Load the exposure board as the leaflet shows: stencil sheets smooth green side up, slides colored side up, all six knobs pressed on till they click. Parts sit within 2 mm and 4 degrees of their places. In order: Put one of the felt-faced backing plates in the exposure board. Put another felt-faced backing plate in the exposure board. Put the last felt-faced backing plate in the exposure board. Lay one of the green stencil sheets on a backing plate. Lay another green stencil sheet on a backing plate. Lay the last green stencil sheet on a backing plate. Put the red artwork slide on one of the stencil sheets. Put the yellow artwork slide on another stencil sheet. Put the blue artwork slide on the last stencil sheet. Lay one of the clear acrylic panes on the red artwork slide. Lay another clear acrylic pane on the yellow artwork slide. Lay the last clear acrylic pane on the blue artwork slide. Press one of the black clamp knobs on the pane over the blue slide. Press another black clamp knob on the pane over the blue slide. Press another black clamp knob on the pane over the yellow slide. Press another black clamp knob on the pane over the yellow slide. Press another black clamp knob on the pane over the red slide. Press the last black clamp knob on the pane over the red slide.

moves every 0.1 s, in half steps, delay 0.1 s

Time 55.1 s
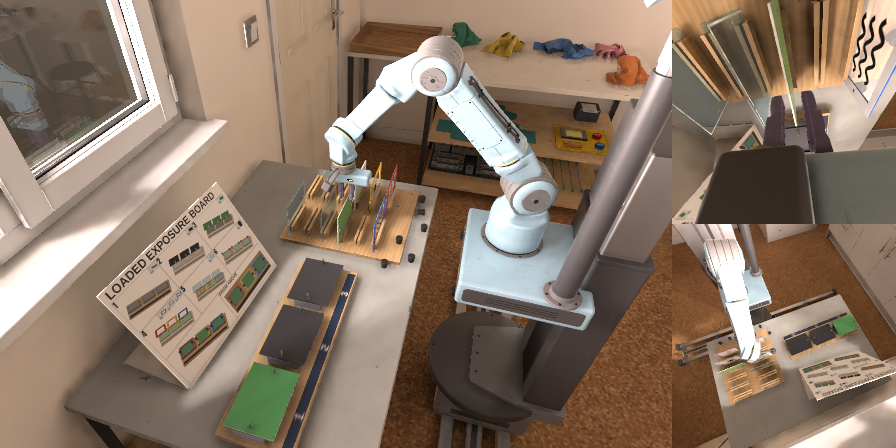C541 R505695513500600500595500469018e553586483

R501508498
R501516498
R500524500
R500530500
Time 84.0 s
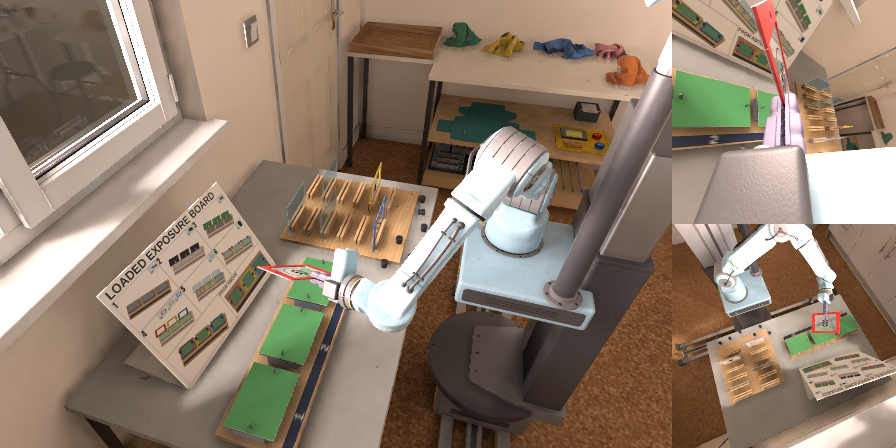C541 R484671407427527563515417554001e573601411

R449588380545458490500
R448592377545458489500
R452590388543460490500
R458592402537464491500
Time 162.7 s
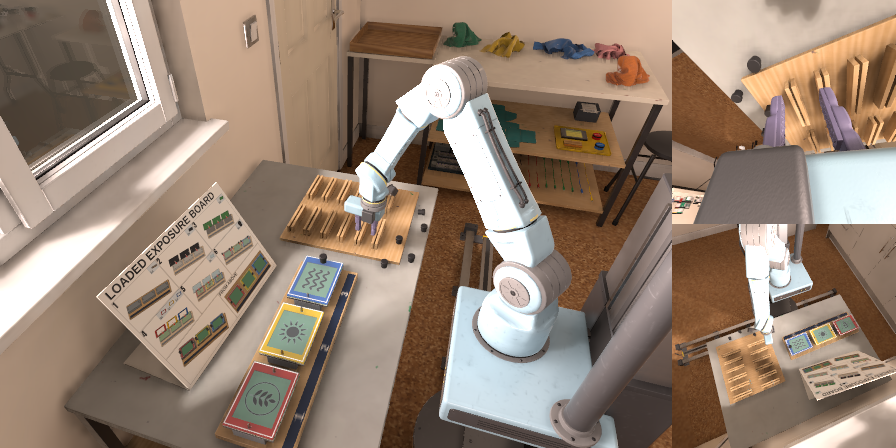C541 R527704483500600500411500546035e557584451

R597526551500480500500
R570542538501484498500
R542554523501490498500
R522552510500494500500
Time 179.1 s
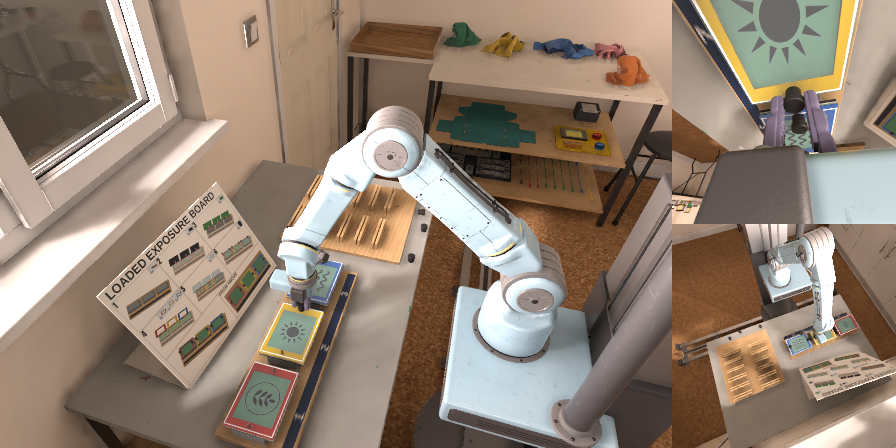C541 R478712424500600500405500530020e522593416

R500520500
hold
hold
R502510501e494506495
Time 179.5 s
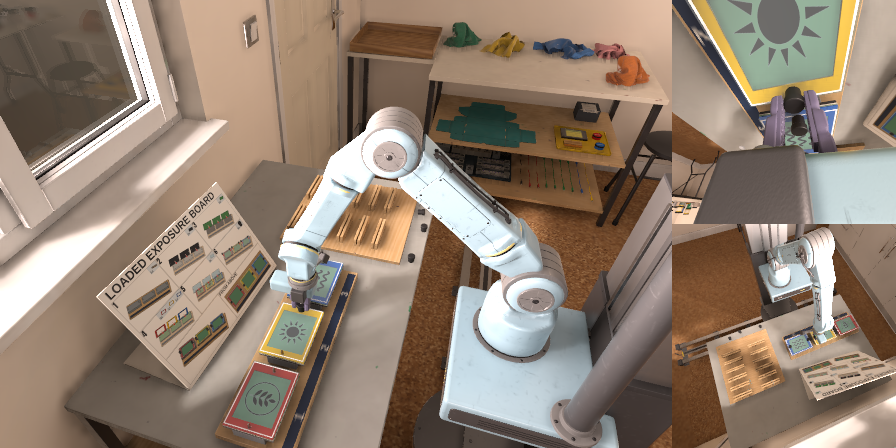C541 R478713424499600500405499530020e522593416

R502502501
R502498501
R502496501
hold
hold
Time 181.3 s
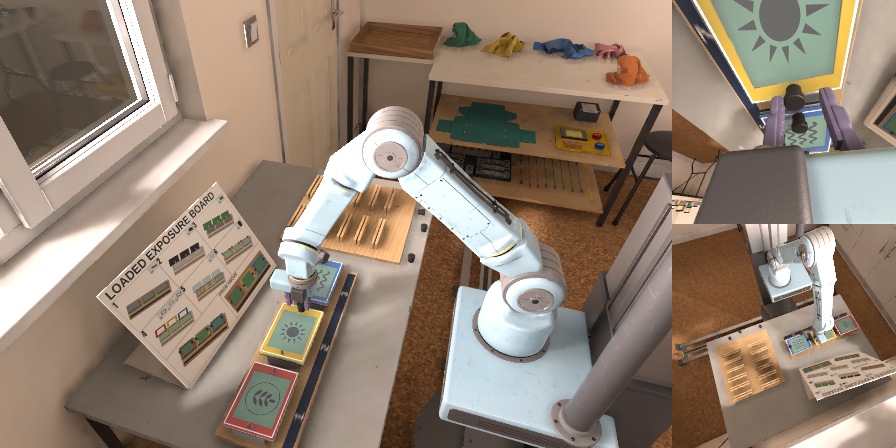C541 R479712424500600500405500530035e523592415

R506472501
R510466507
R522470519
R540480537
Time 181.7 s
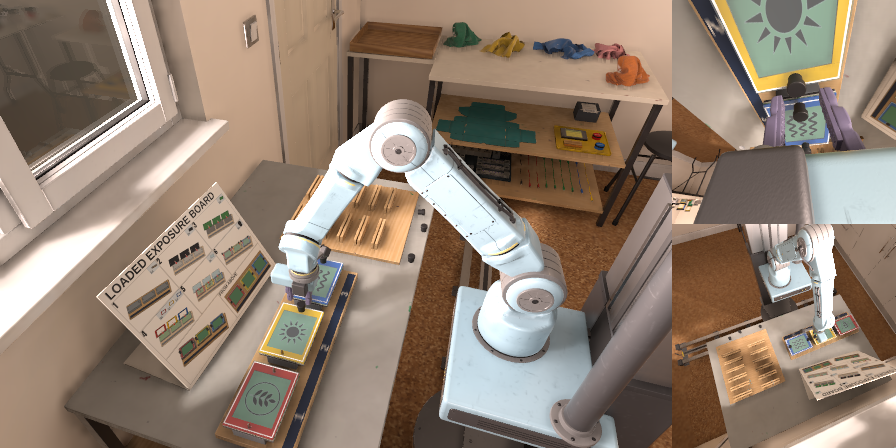C541 R480705425500600500405500530035e528588416

R561490558
R582496579
R593500592
R597500593500502500500
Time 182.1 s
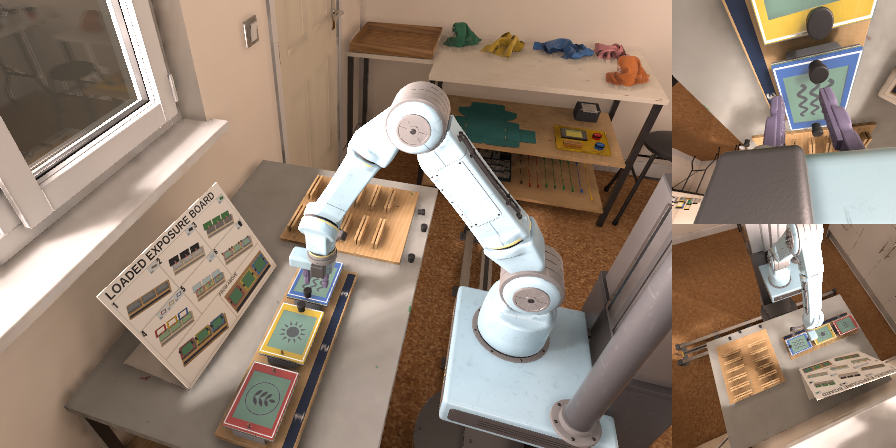C541 R495703439500600500405500530035e538583427

R599500594501504498500
R599500594501508498500
R601500595500512500500
R600500593500514500500e559496553
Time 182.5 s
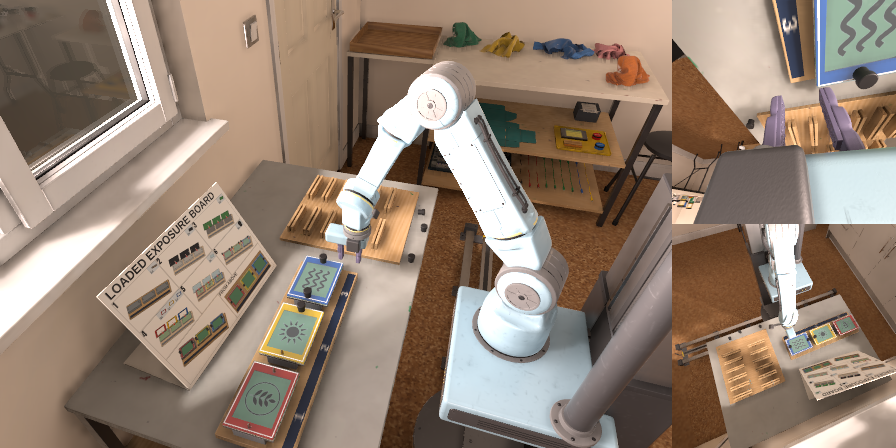C541 R517704460500600500406500534035e551580440

R601500595500514500500e558498550
R599500594500512500500
R600500597500510500500
R601500595501508498500
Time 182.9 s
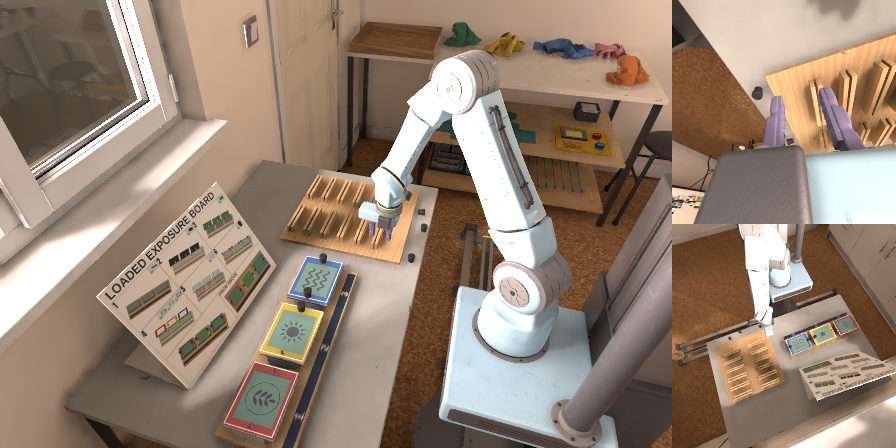C541 R539703480499600500410500543035e565581452

R598502592
R598506592500502500500
R593520589
R579540576
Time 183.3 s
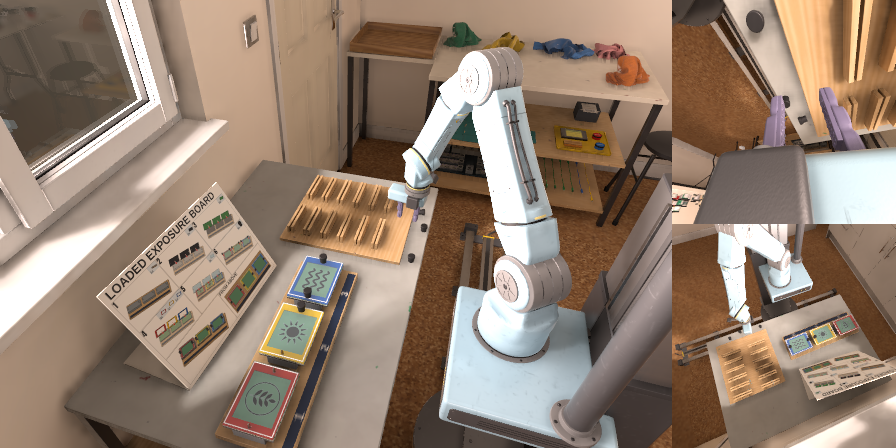C541 R558704498500600500411500546035e576583460

R559558557501500498500
R536566535
R516556517
R506534505
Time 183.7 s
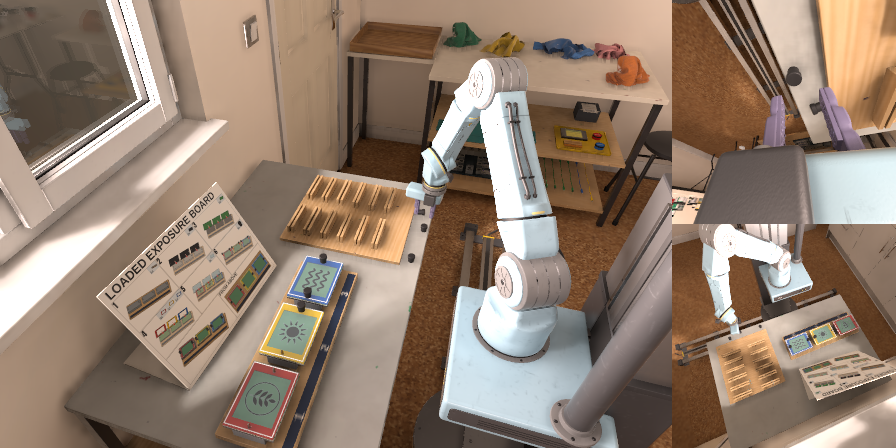C541 R571717511500600499411500546035e583595475

R502516501
hold
hold
hold
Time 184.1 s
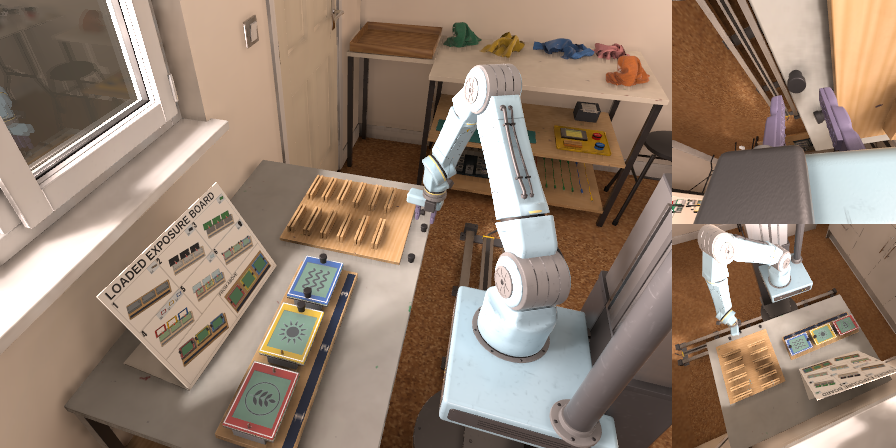C541 R572720511500600500411500546035e583597476

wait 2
R498504499
R498508499
R498516499
R498524499
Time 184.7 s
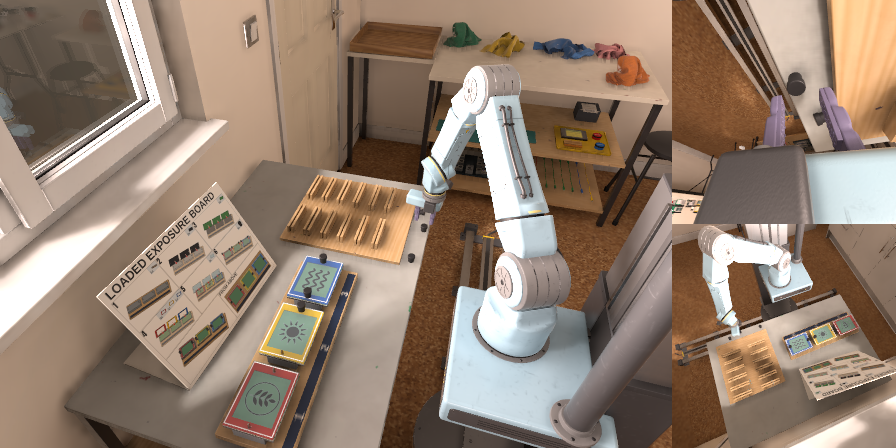C541 R572722511500600500411500546035e582598477

R497528501
R497526501
R497518501
R496510503
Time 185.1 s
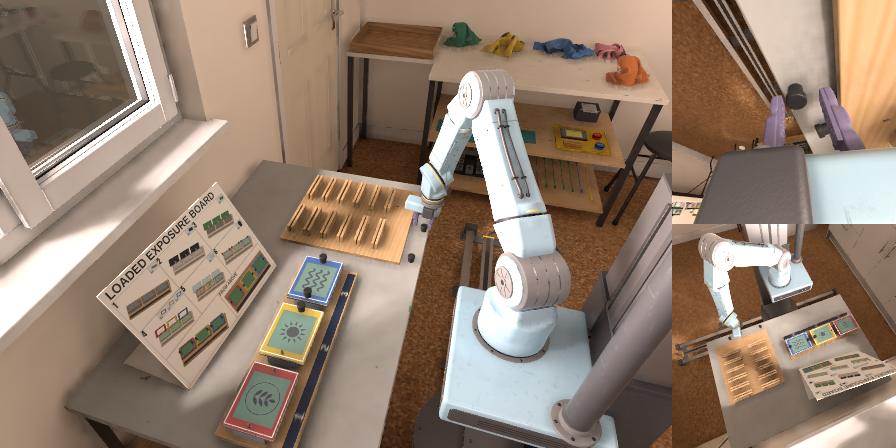C541 R571727511500600500411500546035e581601479

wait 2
R500500500
hold
R500500500500500500465
hold
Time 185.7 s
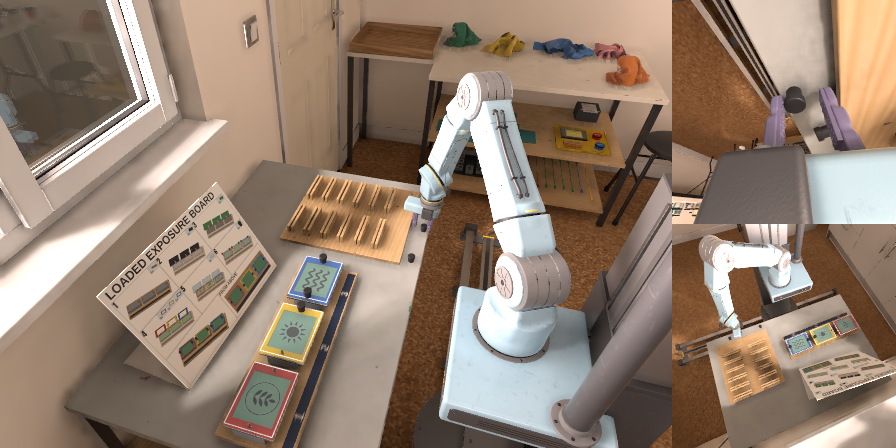C541 R571728512500600500411500546032e581602480

hold
hold
hold
hold
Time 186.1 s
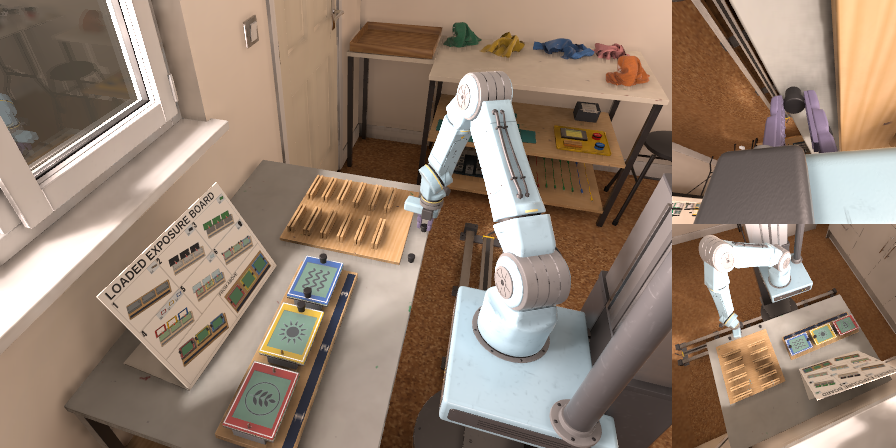C541 R571728512500600500411500546020e581602480

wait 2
R500498500
R501490498
R497474496
R488442488e494454462
R475414473
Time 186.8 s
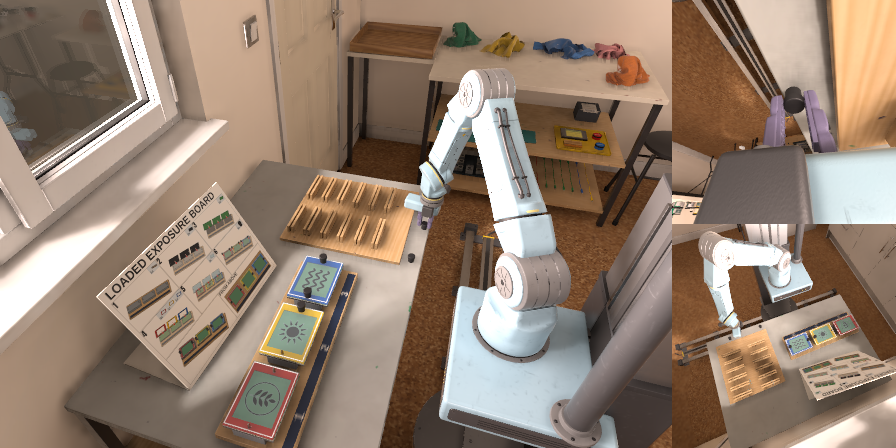C541 R570724511500600500411500546020e581600479

R456408448
R439418428
R425448413
R417478405
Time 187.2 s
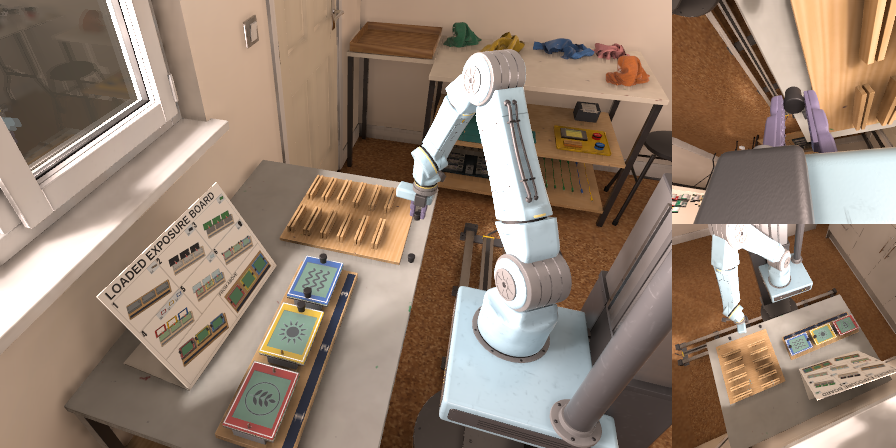C541 R557704496500600500411500546020e575583459

R416496402
R415500401
R416500402
R415500401
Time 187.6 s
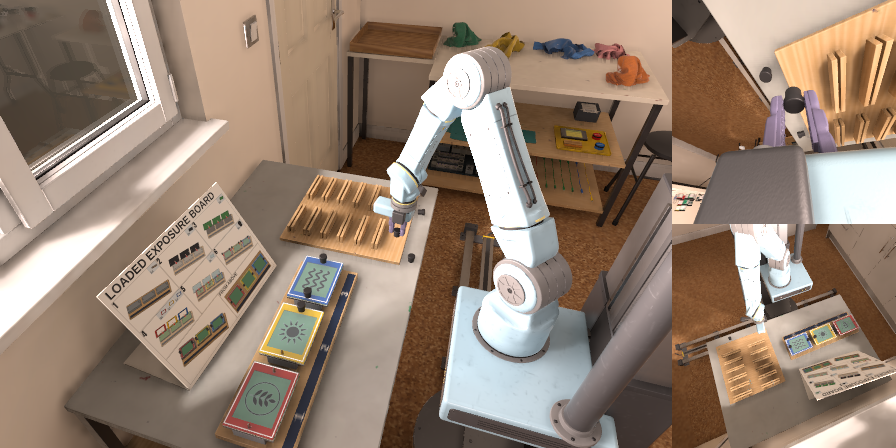C541 R539704475501600500411500546020e561579447

R415500401499500502500
R415500399e439498433
R415500399
R415500401
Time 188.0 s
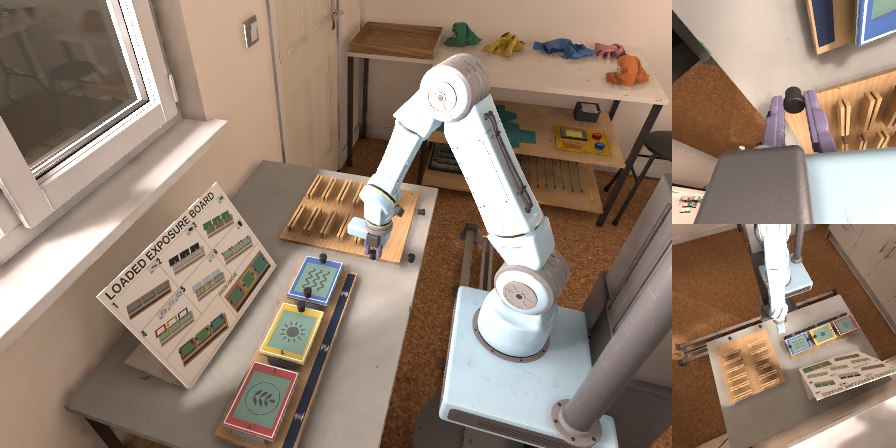C541 R521704453500600500411500546020e548579433

R413500400
R415500399
R415500399
R415500401
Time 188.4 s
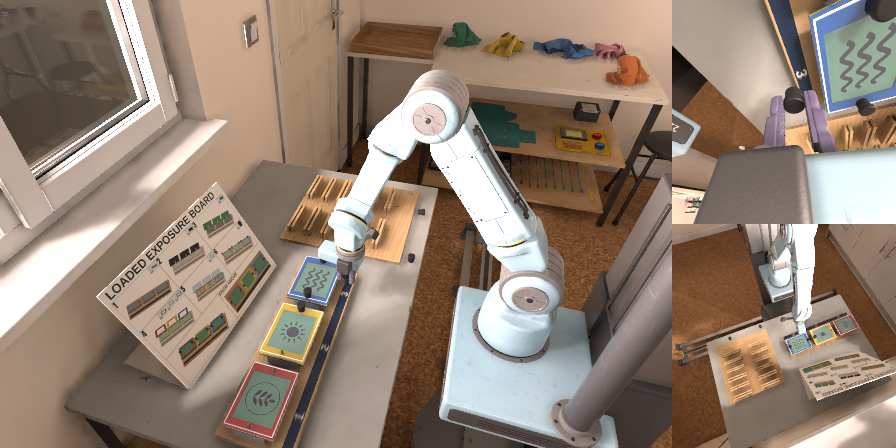C541 R502704432500600500411500546020e538581418

R415500401
R416500402
R416500402
R419500405
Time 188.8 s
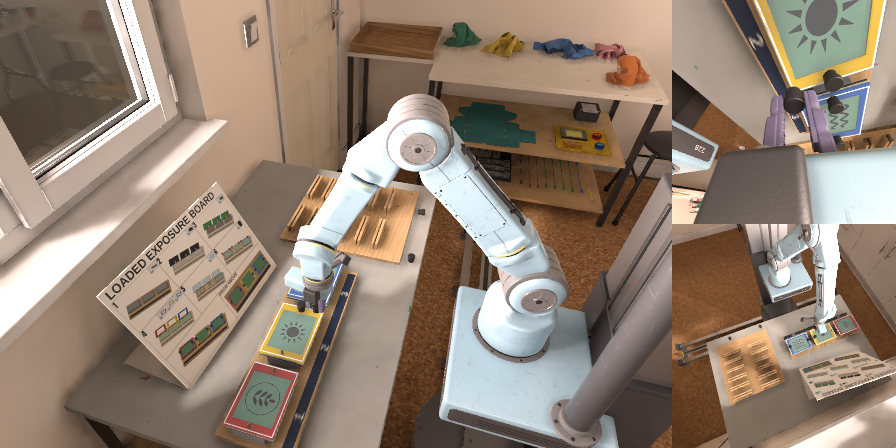C541 R483704410500600500411500546020e529585404

R426502413e467530440
R437504428
R459514451
R477522473
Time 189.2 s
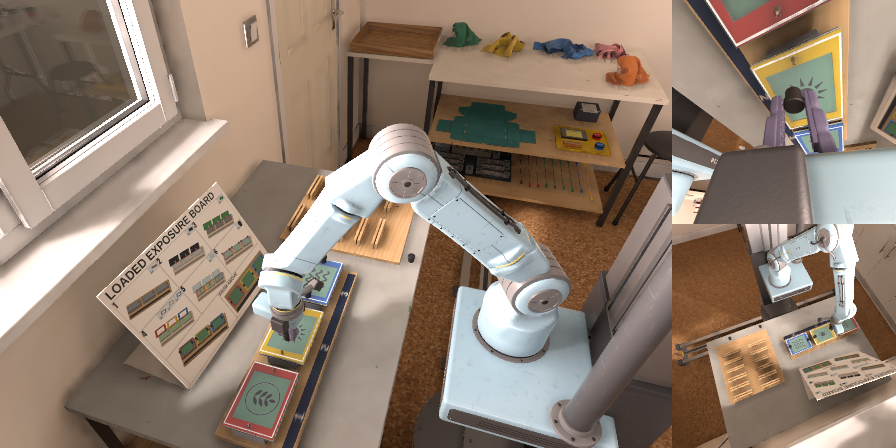C541 R470705395500600500411500546020e522592393

R490520489
R497512496
hold
hold
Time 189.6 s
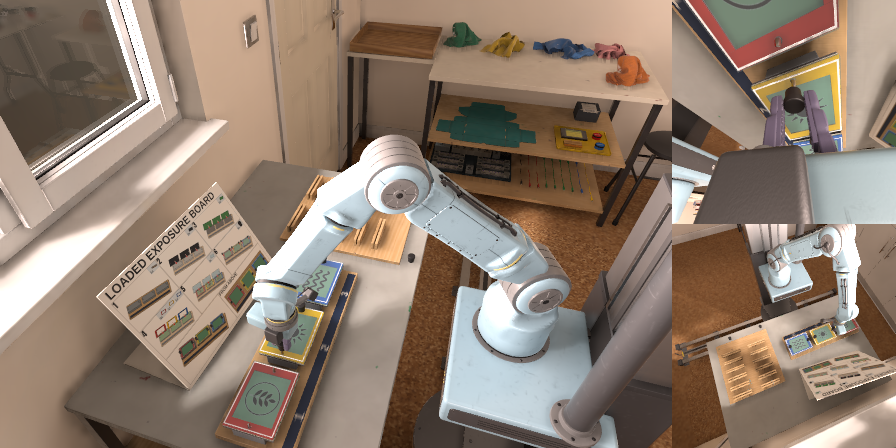C541 R469708393500600500411500546020e520594392

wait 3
R500502500
hold
R497504501
R496508500
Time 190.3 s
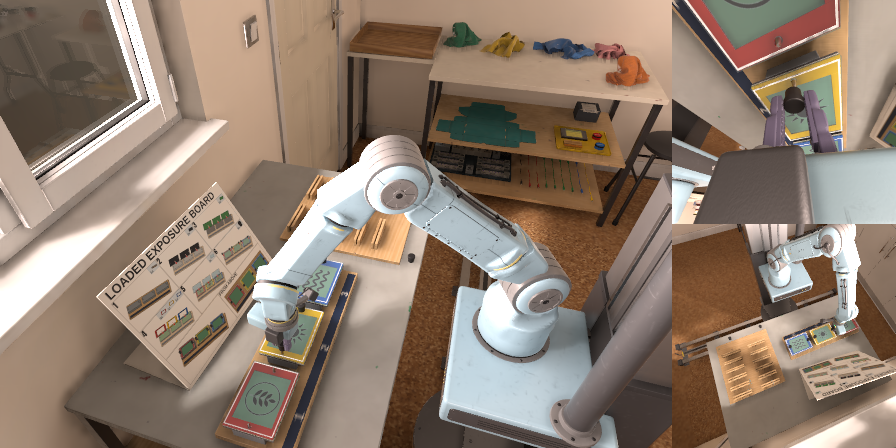C541 R469708393500600500411500546020e520594393

R496516500
R498522499
R500514500
hold
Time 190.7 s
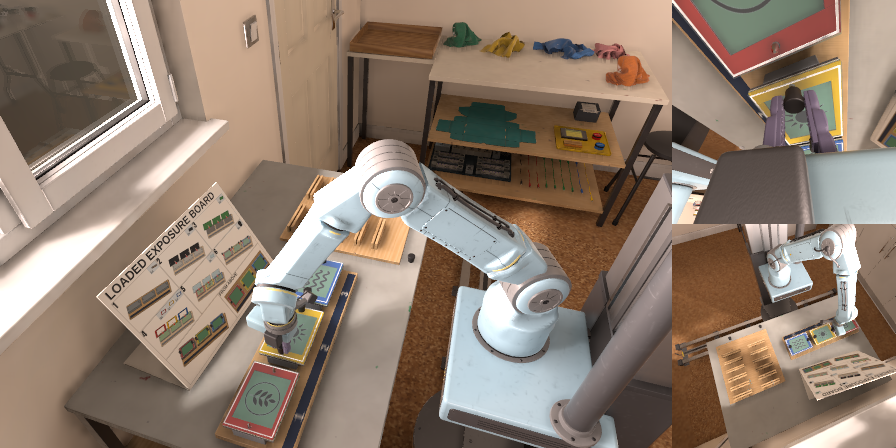C541 R468711393500600500411500546020e518596392

R502500501
hold
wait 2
R500508500
R500514500
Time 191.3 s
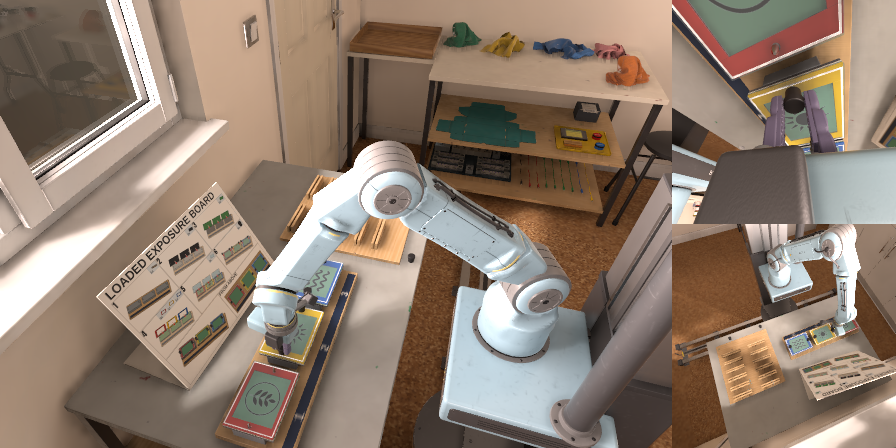C541 R468712393500600500411500546020e518596393

R500516500
R500520500
hold
hold
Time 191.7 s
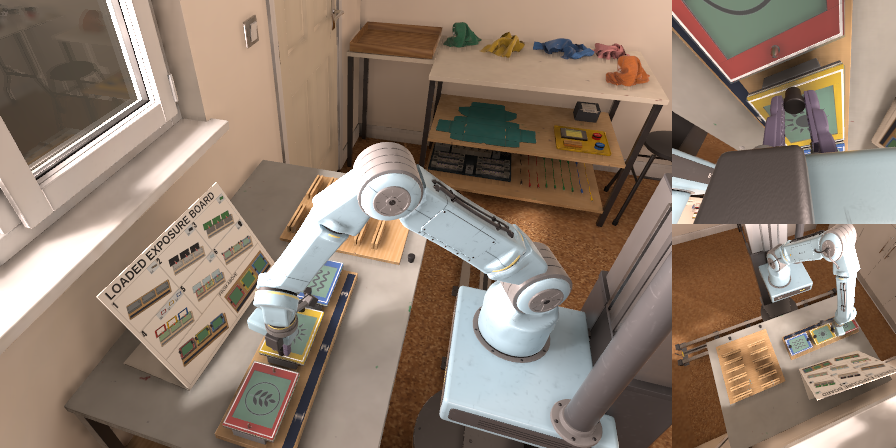C541 R468713393499600500411499546020e517597392

R500510500
R500504500
R500500500
R500498500
hold
R500496500
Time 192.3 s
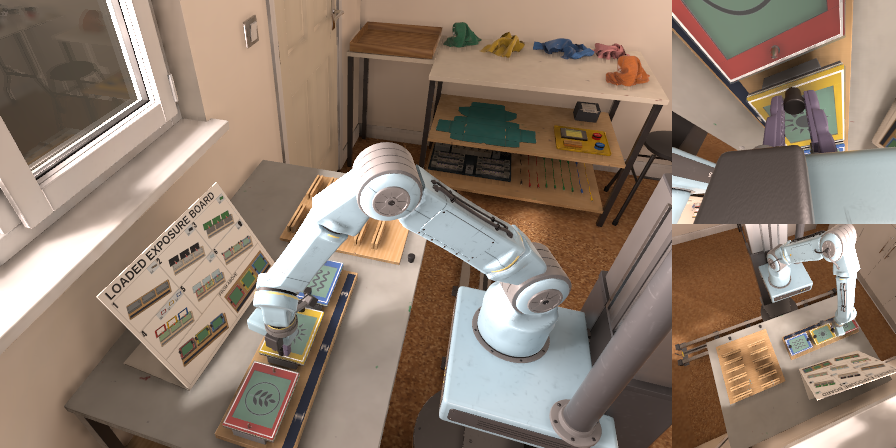C541 R468713393500600500411500546020e518597392

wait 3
R500496500500500500515
hold
hold
R499500502
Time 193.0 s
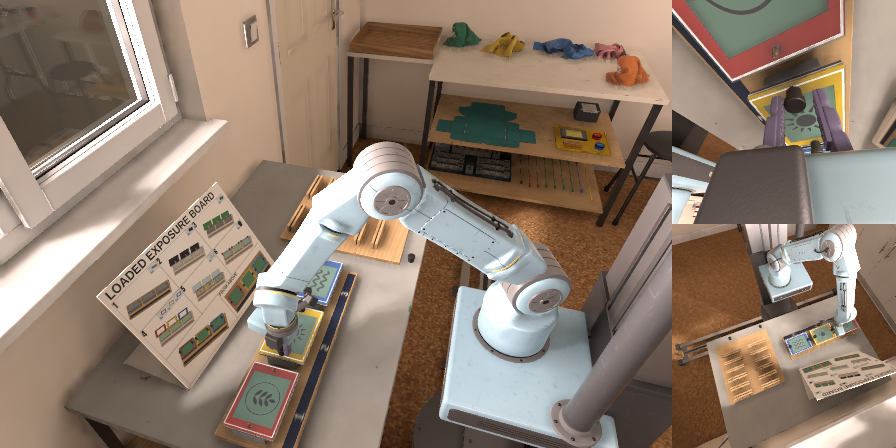C541 R468713393500600500411500546034e518597392

R499500502
hold
R499498502
R500496500
R502490501
R503482499
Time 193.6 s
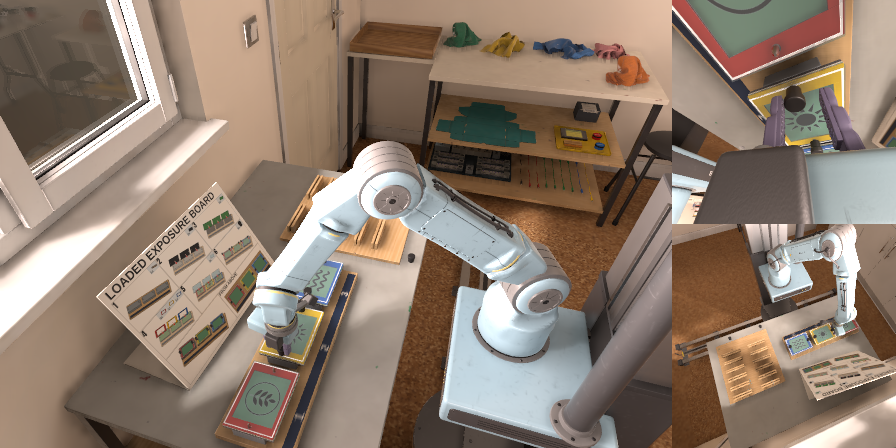C541 R468712393500600500411500546035e518596393

R506472501
R509466504
R520468519
R536480535500504500500
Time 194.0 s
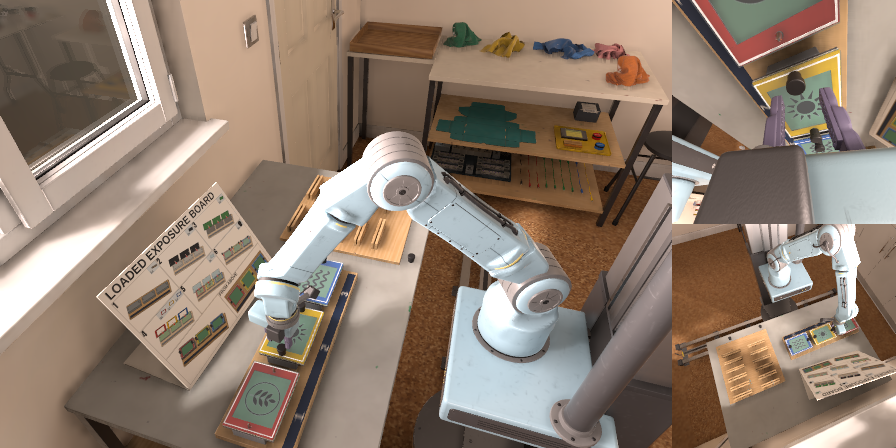C541 R470706394500600500411500546035e521593393

R555492556500510500500
R574498573500516500500
R587498586498520499500
R591500588498524499500
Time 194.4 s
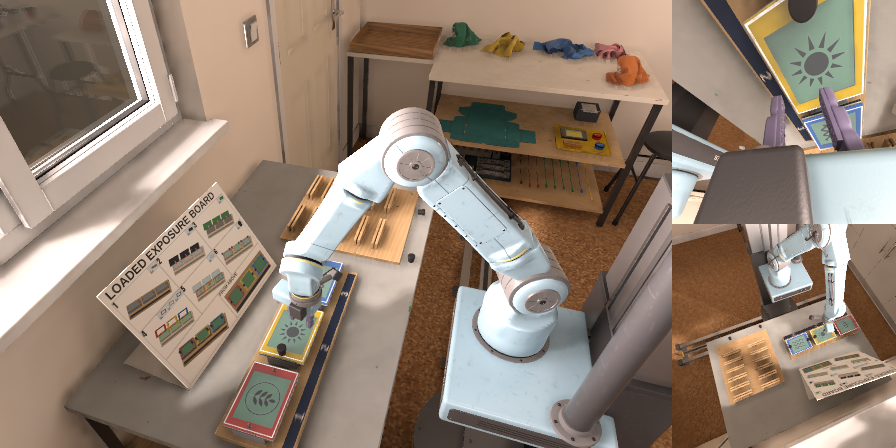C541 R486704410500600500417500556035e530584403

R591502588500528500500e535476543
R591500588501530498500
R592498591501530498500
R590500590500530500500
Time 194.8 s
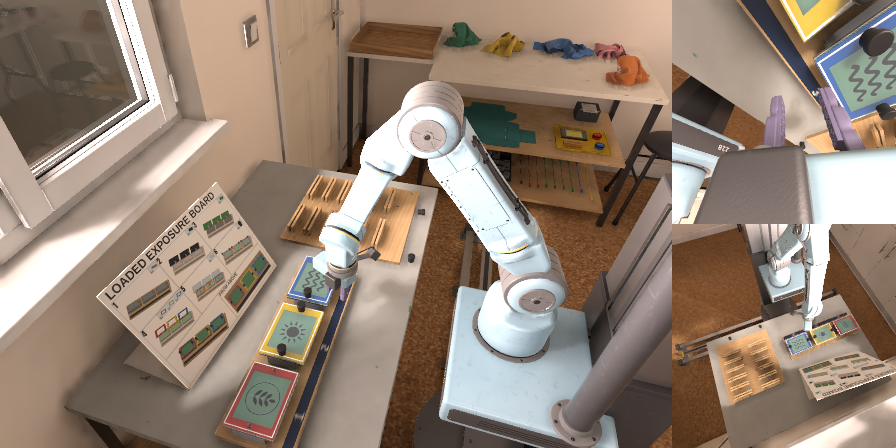C541 R506704429500600500431500573035e538579414

R592500591500530500500
R592500591501528498500
R592500591501530498500
R591500588500530500500
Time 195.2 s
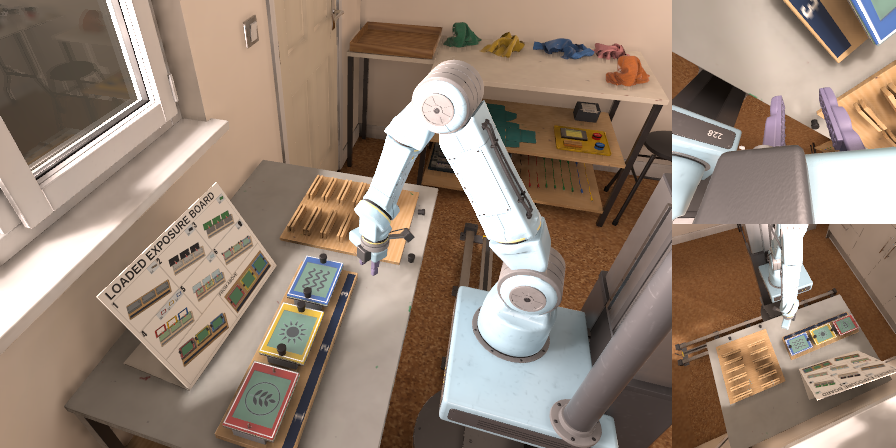C541 R526704449500600500450500586035e548577428

R591502588500528500500
R593504589500528500500
R585518581501528498500
R574540571501524498500
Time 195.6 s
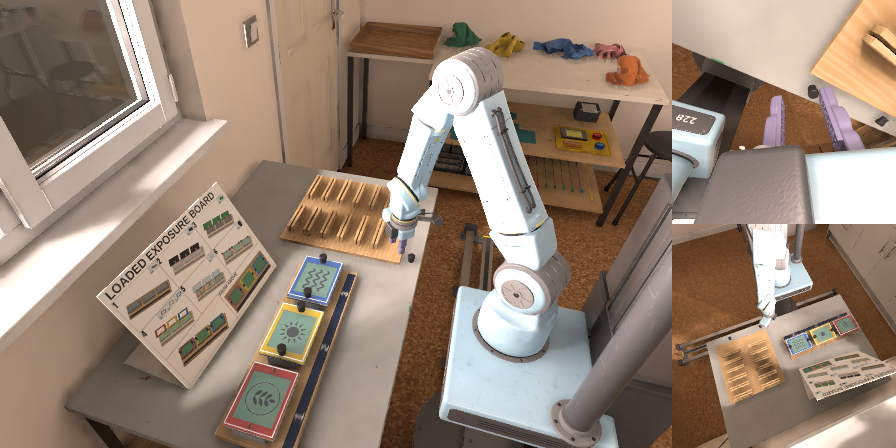C541 R546706467500600500469500595035e559578443

R554558555500518500500
R534566534500510500500
R518556518503504499500
R506534505503502499500
